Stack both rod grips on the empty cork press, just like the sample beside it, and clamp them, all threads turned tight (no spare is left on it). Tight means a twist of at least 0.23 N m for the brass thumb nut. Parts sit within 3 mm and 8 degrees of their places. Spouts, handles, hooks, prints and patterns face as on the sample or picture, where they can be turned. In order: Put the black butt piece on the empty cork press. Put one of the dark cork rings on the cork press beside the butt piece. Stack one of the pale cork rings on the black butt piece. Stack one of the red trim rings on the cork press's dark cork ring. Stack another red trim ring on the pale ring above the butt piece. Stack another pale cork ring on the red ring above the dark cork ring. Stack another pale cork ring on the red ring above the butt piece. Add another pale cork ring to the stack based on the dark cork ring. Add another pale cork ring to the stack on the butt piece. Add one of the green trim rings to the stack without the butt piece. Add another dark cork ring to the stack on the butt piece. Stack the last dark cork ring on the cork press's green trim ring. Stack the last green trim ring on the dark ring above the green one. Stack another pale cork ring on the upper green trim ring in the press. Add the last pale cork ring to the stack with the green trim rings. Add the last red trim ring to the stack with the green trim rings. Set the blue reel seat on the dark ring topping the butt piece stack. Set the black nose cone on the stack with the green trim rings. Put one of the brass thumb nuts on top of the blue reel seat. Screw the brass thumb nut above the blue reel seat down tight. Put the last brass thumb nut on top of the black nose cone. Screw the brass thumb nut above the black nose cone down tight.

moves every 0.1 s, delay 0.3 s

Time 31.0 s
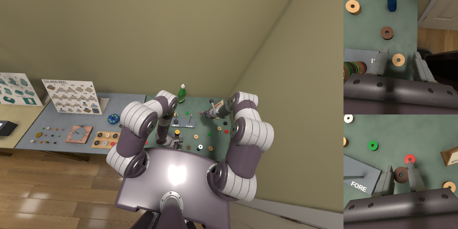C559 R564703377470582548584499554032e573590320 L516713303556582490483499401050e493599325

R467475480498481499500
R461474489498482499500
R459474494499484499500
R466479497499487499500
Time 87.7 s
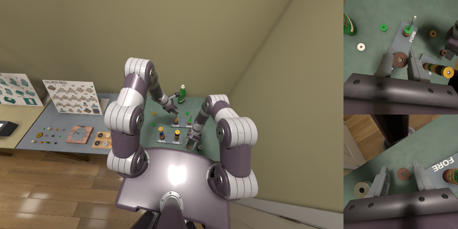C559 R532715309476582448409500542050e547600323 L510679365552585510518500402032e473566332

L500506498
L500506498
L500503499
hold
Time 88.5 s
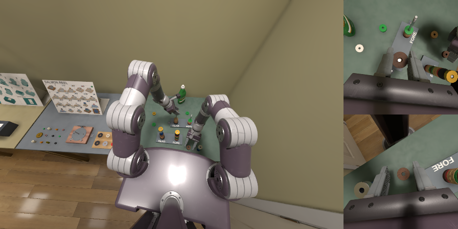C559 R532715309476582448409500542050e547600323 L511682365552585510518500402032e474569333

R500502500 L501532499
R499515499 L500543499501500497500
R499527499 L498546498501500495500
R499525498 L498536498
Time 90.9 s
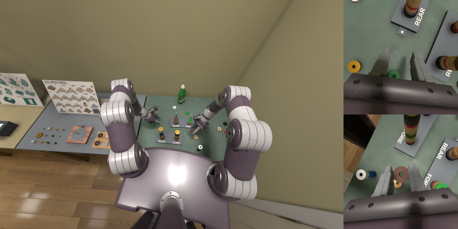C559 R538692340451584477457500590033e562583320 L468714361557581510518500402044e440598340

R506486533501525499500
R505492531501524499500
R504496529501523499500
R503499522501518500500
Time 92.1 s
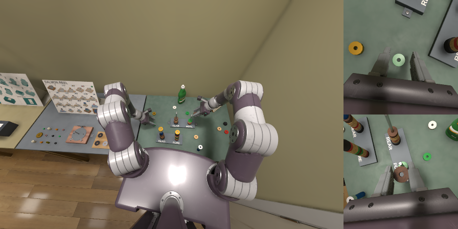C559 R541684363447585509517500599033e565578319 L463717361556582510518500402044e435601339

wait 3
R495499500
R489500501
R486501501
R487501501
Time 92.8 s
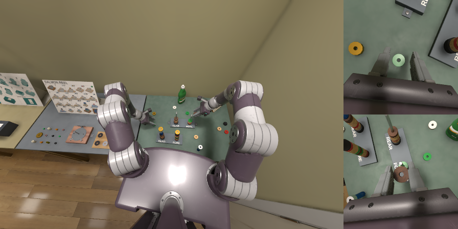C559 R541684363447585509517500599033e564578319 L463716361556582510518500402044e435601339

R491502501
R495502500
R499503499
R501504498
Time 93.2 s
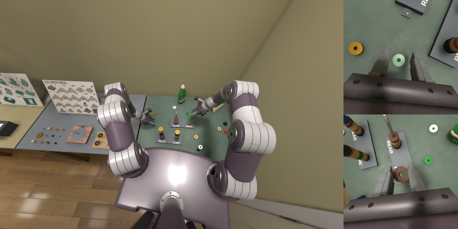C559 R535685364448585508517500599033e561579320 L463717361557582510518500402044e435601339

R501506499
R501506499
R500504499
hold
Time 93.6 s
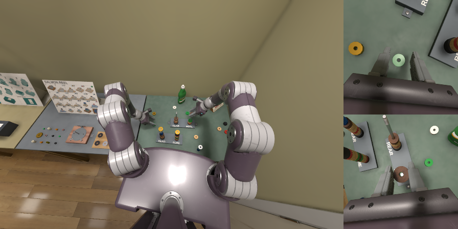C559 R535687364447585508517501599033e561581321 L463716361556582510518500402044e435601339

hold
hold
R500504499
R500510499
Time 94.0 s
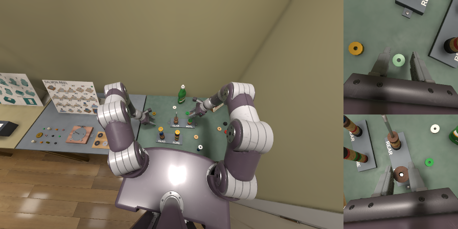C559 R535688364448585509517500599033e561581321 L463716361557582510518500402044e435601339

R500518499 L501499499
R500526499 L501501499
R501534499501500502500 L501512499
R502538499502500505500 L500523499
R502529499 L500522499
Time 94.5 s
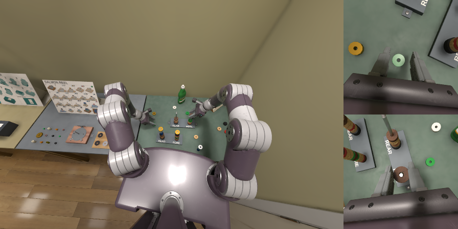C559 R534694365447585508517501599033e561588323 L463716361556582510518500402044e435601340

R501517499 L500514498
R501508498 L500507498
R501504498 L500504498
R500501499
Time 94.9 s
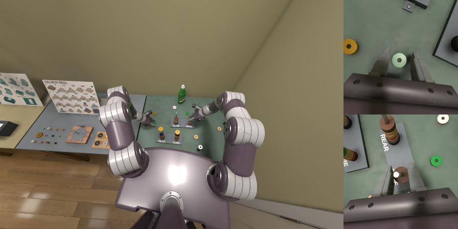C559 R535707364443582509516500599032e563600325 L463725361557582510518500402044e434610340

hold
L501499500
R501499499500500500515 L501499499500500500485
hold
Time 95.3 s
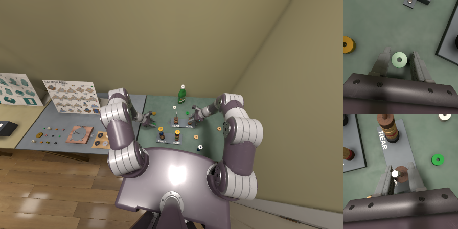C559 R535709364444582509516500599031e563601325 L463726361557582510518500402044e435611340

hold
hold
R502498499 L500497499500500500494
R509494497 L501490499
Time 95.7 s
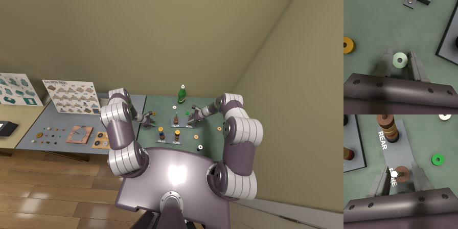C559 R535709364444582509517500599046e563601325 L463726361557582510518500402033e435611340

R518490496500501500503 L504481499
R530487493500503500500 L514471497500498501500
R538487492500506500500 L525463494500497501500
R541495491500512500500 L533461492500497500500
R540503492500517500500 L537461492500496500500
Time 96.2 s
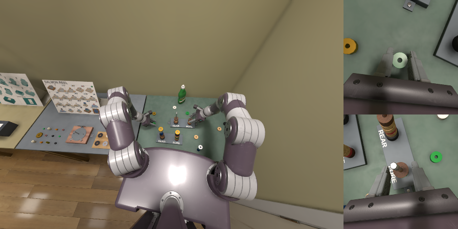C559 R540707363444582510518500598049e568598323 L464721360556582511518500402033e437603340

R538507493500519500500 L538462493499496500500
R537508493500519500500 L538462493499496499500
R537508493500519500500 L538462492500496499500
R538507493500520500500 L537463492500496499500
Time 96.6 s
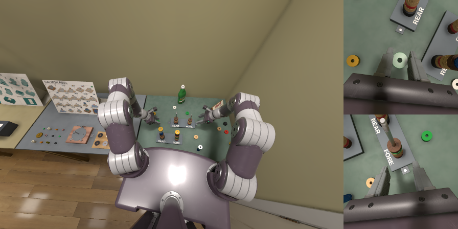C559 R556706361447582521536500593049e578596319 L477705358554583514524501403033e449587337

R538507492500520499500 L538463492500496500500
R538507493500519499500 L539464493500495500500
R537507493500519499500 L542470496499494500500
R538508493500519500500 L546477499499492500500
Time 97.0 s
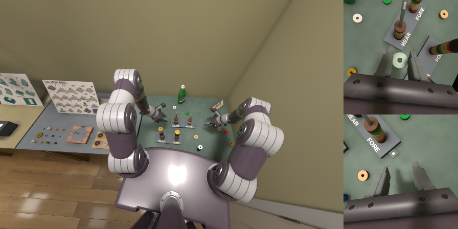C559 R572709359454582535561500579049e587598313 L492690356553583517530500405033e463572330

R538508493501519500500 L549489504499490500500
R535507493500518499500 L549499508499489501500
R528505494500515499500 L548508510499489501500
R519503496500511499500 L543513512500489501500
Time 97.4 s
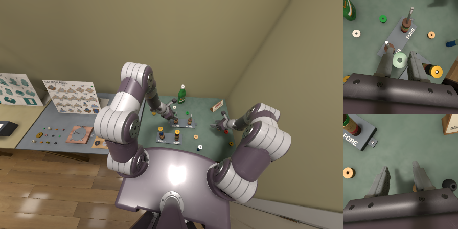C559 R588713357465582546580501560049e594601308 L511679355549584522540500408033e477564322

R509501498 L533512510500491501500
R502499499 L522508507500493501500
L510504503
hold
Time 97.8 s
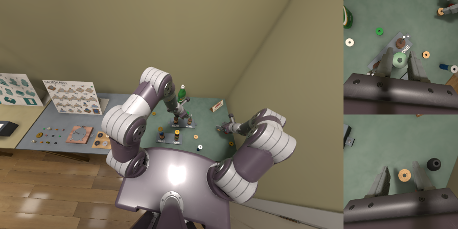C559 R599715355475582552590500543049e596603305 L530683360543586528554500416033e490570320

L499499499
hold
hold
hold
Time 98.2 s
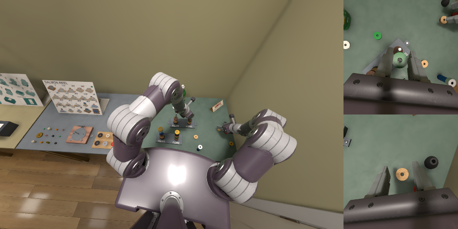C559 R599715354476582552590500543049e596603305 L534685361541586530558500418033e492572319

R498499500 L498500500
L497500500
hold
L498499499
hold
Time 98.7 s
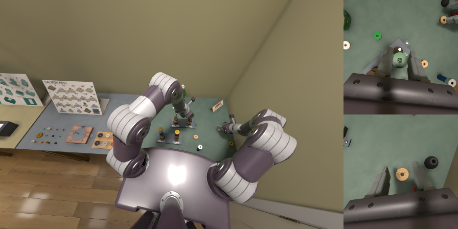C559 R599715355476582552590500543049e596603305 L534685362541586530558500418033e492572320

hold
L503499502
L508499506
L510500507
L510501507
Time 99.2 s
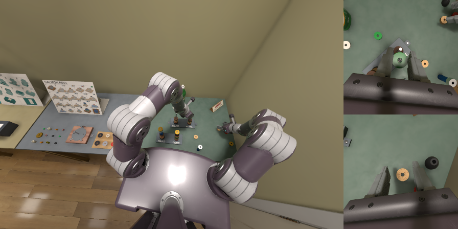C559 R599715355476582552590500543049e596603305 L534685362541586530558500418033e493572320

L506502505
R498498499 L502502502
L500503500
L499504499
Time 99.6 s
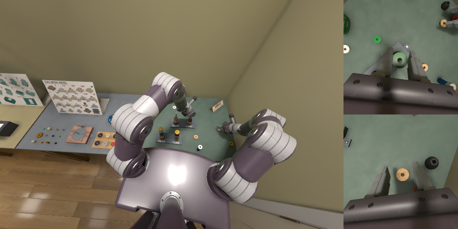C559 R599715355476582552590500543049e596603305 L538686365541586529558500418033e495574322

L499506499
L499506499
hold
hold
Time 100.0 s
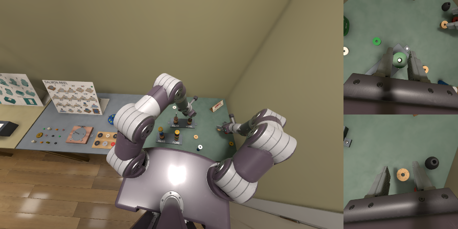C559 R599715355476582552590500543049e596603305 L539687365541586530558500418033e496576322

R499499499 L498499499
hold
hold
hold
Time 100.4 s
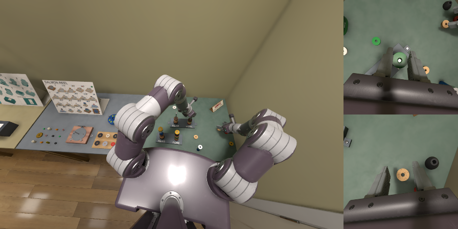C559 R599715355476582552590500543049e596603305 L539689365541586530558500418033e496577322

L500504499
L500510500
L499516500
R499501499 L499521500500500499500
R499514500 L499527499502500496500
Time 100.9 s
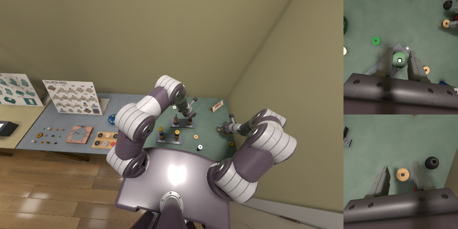C559 R599715355476582552590500543049e596603305 L539691365541586529558500418033e496579323

R499527500 L498530499505500493500
R499526499 L497523499
R499516498 L497515499
R499507499 L498507498
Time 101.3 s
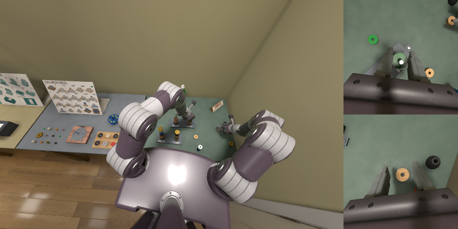C559 R599721355475582552590500543049e596609305 L539702365545583532558500418032e496590324

R499503499 L498504498
hold
R499500499
R499499499500500500480 L498500499500500500514
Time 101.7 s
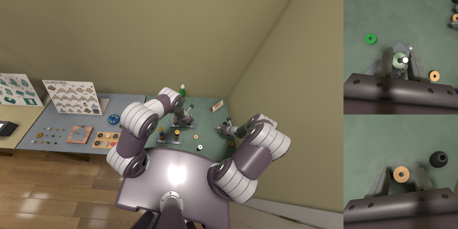C559 R598726355475582552590500543049e596614305 L539707365547582533558500418032e496595324

hold
hold
hold
R499498499 L499498498
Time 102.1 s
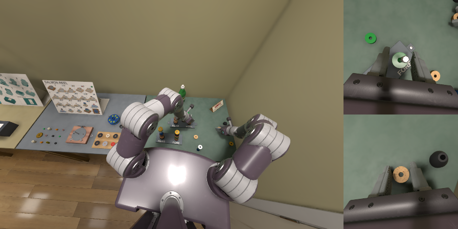C559 R599726355475582552590500543033e597614305 L538707365547582533558500418046e496595324

R498490499500501500494 L493494494
R494481500 L485488489
R482472502 L478478484
R467469503 L474469483
R458469504499499500500 L474459494
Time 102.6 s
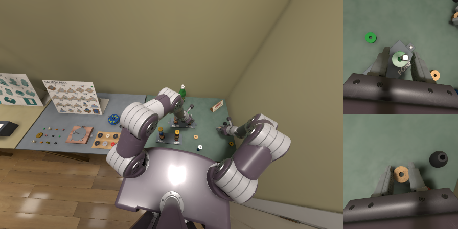C559 R598724354476582552591500542033e595610305 L537706364547582533558500418046e494592323

R454471504 L477454508
R453472505499500500500 L478452518
R453473505499500500500 L478455520
R452472505 L482464517
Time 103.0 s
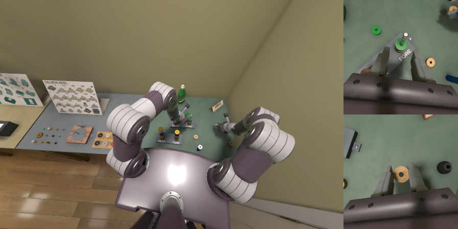C559 R585711356476583551591499542033e585597307 L527691360547582533558500418046e487577320

R452472504499499500500 L487475512
R453472504 L493486506
R453472505
R454473505499500501500
